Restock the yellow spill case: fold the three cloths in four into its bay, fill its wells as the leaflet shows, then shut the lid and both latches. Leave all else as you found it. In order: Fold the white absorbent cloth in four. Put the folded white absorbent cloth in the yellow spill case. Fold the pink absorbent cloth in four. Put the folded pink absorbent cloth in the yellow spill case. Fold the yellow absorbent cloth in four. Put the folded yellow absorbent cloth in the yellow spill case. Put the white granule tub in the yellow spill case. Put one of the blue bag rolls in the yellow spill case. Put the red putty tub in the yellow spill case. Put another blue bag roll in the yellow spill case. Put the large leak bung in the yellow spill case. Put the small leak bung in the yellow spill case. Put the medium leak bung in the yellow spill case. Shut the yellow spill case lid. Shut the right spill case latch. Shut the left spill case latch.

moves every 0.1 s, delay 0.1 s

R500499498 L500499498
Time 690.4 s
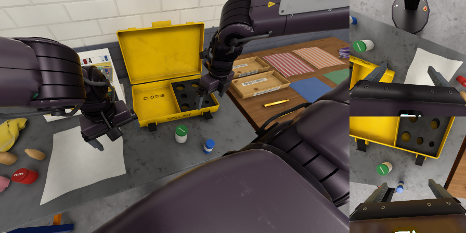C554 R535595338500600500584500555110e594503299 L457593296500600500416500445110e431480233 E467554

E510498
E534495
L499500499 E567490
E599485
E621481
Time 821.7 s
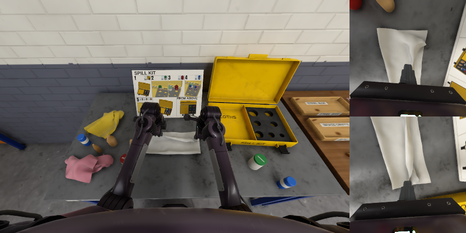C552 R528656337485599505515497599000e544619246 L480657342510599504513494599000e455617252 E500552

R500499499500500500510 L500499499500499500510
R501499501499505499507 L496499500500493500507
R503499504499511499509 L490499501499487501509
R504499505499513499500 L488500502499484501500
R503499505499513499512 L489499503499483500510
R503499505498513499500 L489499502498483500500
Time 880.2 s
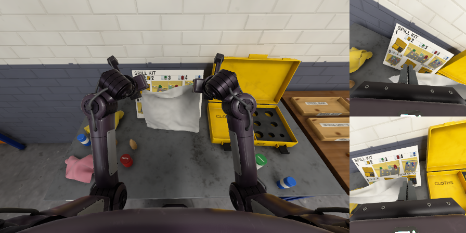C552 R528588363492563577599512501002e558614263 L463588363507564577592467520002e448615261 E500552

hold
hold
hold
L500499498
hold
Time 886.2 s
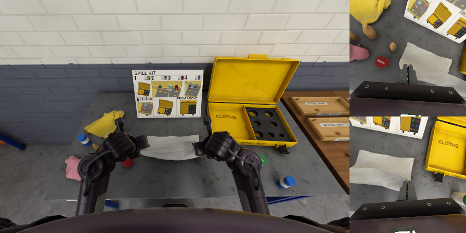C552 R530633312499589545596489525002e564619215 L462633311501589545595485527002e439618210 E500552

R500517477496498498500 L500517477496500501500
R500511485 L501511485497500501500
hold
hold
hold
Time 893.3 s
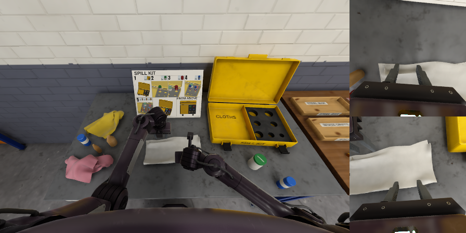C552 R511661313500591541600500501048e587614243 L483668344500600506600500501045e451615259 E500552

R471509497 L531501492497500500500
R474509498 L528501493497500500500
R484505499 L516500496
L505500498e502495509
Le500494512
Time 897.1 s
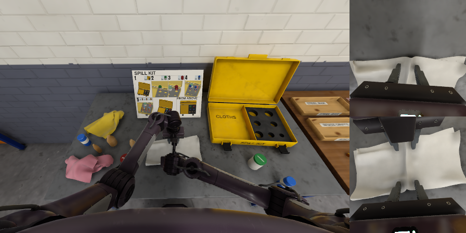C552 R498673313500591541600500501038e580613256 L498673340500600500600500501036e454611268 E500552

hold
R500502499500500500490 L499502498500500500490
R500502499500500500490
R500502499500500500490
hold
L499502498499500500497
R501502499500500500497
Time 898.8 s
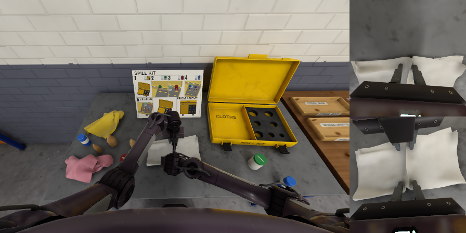C552 R498673313499591541600500501025e581613256 L498673340500600500600500501025e454611268 E500552

hold
hold
R500502499500500500493 L500502498499500500493
R500502499500500500493 L500502498499500500493
R501503499499500499495
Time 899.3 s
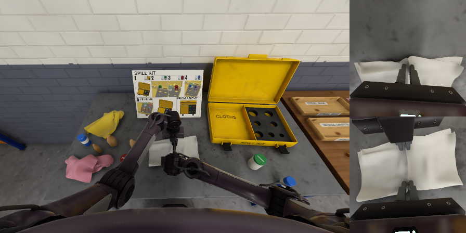C552 R498673313499591542600500501005e581613256 L498673340500600500600500501007e455611268 E500552

hold
hold
hold
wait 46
R500500498e500497503 L499501498e498496503
R500493498e500490502 L499494498e498489503
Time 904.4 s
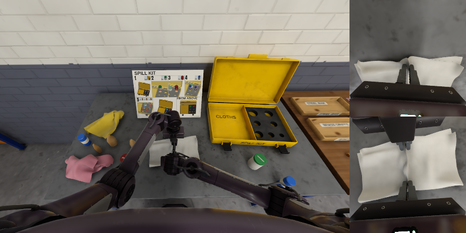C552 R498673313500591541600500501003e580612257 L498673340500600500600500501007e455611268 E500552

R500485499e499483499 L499486499e498482503
R500479498e499480499 L500480498500500500495e499478502
R500480498e500480500 L500479497e499479502
R500486499e500485500 L500485498e499484503
hold
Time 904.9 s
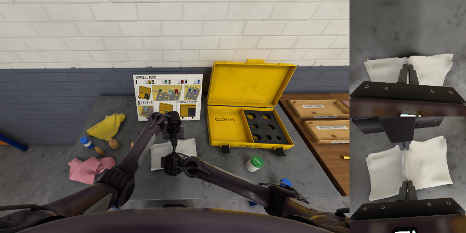C552 R498673313500591541600500501003e580612256 L498674339500600500600500501003e454610268 E500551

hold
R499499500
hold
hold
hold
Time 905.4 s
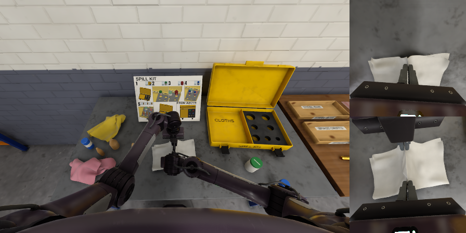C552 R498673313500591540600500501003e580613256 L497674339500600499600500501002e454611268 E500552

hold
hold
R500498499 L500498499
R500493499e500493500 L500492499e499492502
R500485499e500484500 L499484498e499484502
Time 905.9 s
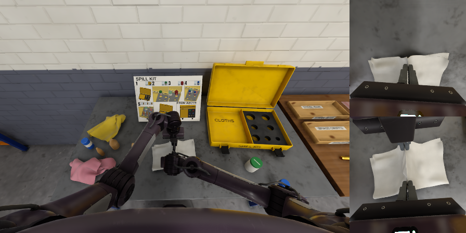C552 R498673313500591541600500501003e580613256 L498674339500600499600500501002e455611268 E500552

R500480499e500480500 L499479498e499478503
R499480498e499480500 L499480498e499478503
R499484499e499484500 L500484499e499482503
R500492499e499492500 L500492499e499490503
R500498499
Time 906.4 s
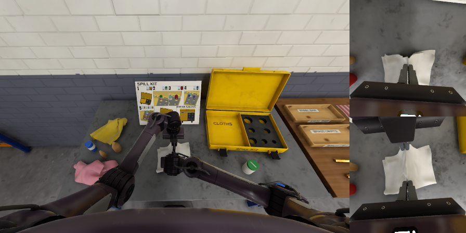C552 R498674313500591541600500501003e580613256 L498675339500600500600500501002e454611268 E500551

hold
hold
hold
hold
hold
Le497496508
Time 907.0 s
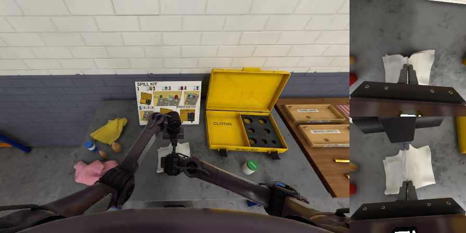C552 R498673313500591541600500501003e580613256 L498674339500600500600500501002e454611268 E500552

Le495492515
L499499500e493489519
Le492487520
Le491487521
Le491486520
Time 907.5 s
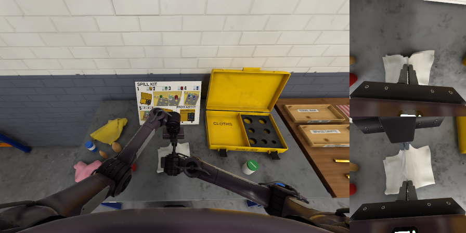C552 R498673313500591541600500501003e580613256 L498674339500600500600500501002e451606276 E500552

Le491485519
Le491484519
Le491484518
Le491483517
Le492483516
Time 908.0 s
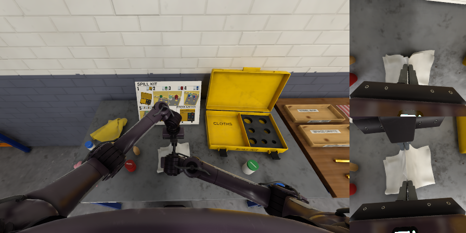C552 R498673312500591541600500501003e580613256 L497674339500600500600500501002e446599284 E500552

Le491478520
Le488470526
L497499500500500500500e493475520
Le495475518
Le498477515
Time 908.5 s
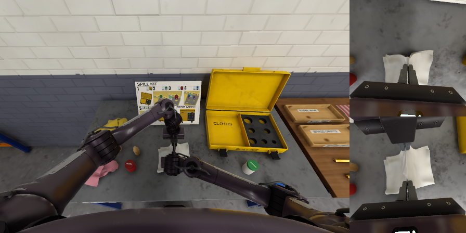C552 R498673312500591540600499501003e580613256 L498674339500600500600500501002e442589293 E500552

Le500480513
Le502479513
R500499499 Le503479511
Le505479510
Le506479510
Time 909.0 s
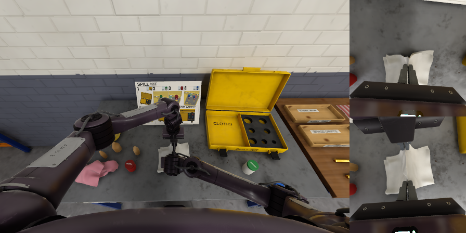C552 R498673312500591540600499501003e580613256 L498675339500600500600500501002e442577299 E500552

Le507479509
Le508479508
Le508482506
Re499497508 L499499498
Re499494514
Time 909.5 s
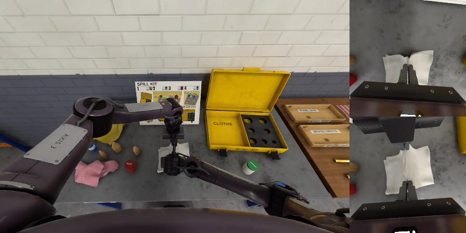C552 R498673312500591541600500501003e580612258 L498674339500600500600500501002e444568303 E500552

Re498495514
Re497495514
R499499499e496494516
Re495493518
Re495491520
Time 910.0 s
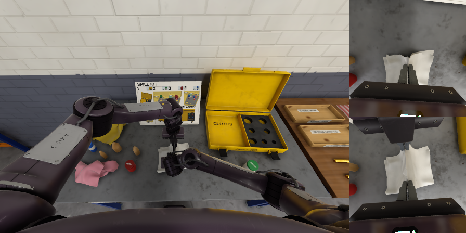C552 R498673312500591541600500501003e579608267 L498674339500600500600500501002e444568303 E500552

Re495489521
R502497500499496500500 L497496499499496500500
R504494500499490499500e506491510 L495493498498490499500
R506492500499487498500 L494490498498487498500
R506492500498487498500 L493490498498486498500
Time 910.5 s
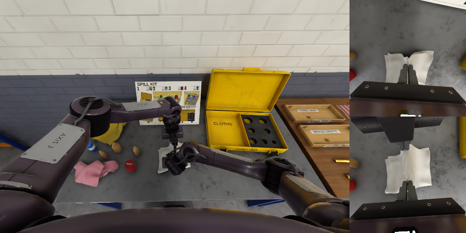C552 R500671313496592540599498513003e581603274 L496672339502600498599498514002e440568303 E500552

R505492501498487498500 L493490498498486498500
R505491502498487498500 L493491498498486498500
R506491502498487499500 L493491498498486498500
R506492502499487499500 L493490498498486498500
R506491502499486498500e508487509 L494490497499486497500
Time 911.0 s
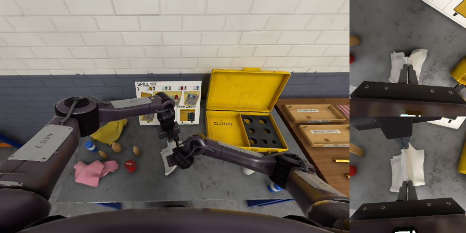C552 R503667314489593535593496538003e587598276 L492667338507600495592496540002e433567302 E500552

R506490503499485497500 L494490497499485496500
R506489504500484497500 L493489497499483496500
R505489504500484497500 L492489496499483497500
R506489505500485497500e506485510 L493489495499484497500
R506489505500485497500e505483512 L494489495499484496500
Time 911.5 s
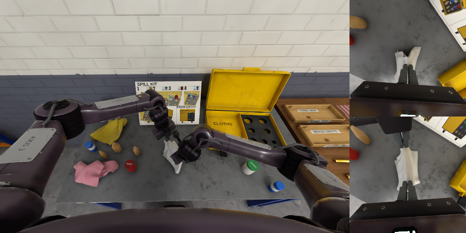C552 R506661317485594530577492563003e591591280 L489661337515599497575491566002e421568299 E500552

R505490505500484497500 L495490494499484496500
R504490506500484497500 L495490493499483496500
R504490506501485497500 L496490494500483497500
R504490506501485497500 L497490495501483497500
R504491506502484498500 L497491494502483497500
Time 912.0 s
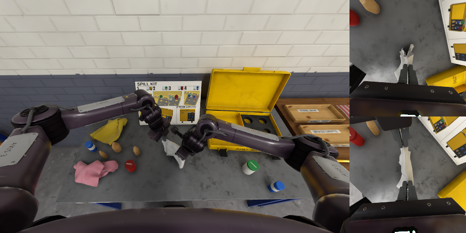C552 R509656320482595526555487583003e594585284 L486656334521598503549487586002e411569294 E500552

R503491506502483498500 L497491493502483497500
R502491507502484498500 L497491493502483497500e488500493
R503491507502484497500 L497492492502483498500e489499493
R503492507502484497500 L497492492502483498500
R502492507502484498500 L498492491502482497500
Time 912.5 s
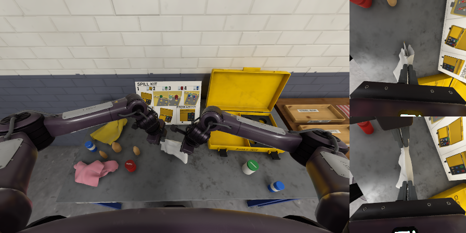C552 R510652325479595523526482595003e596580285 L485652331523596514518481597002e403570289 E500552

R501492507502484498500 L499492491502482497500
R501492507502484498500 L499493491502483498500
R501495505502489499500 L500495493501489498500
hold
L500499499
